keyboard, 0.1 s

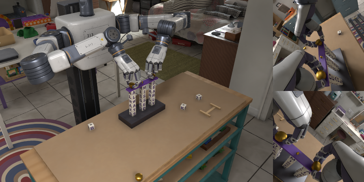R -27 548 932, 0 100 0, 75 0 -66, 19, tips 15 29 124, 24 63 125, 7 64 125, -9 41 58, -21 40 52. L 69 548 1016, 1 100 1, 51 -1 86, 19, tips 15 -29 124, 24 -63 125, 5 -62 125, -10 -41 57, -22 -41 51. Base. Camera 1564, -1 53 85, 100 1 0

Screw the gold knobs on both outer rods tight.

R> a1 e8 x15 thumb 0 -5 2 index 1 2 1 middle 0 2 1 L> w1 e8 x15 thumb 0 7 2 index 0 -4 1 middle 0 -4 3
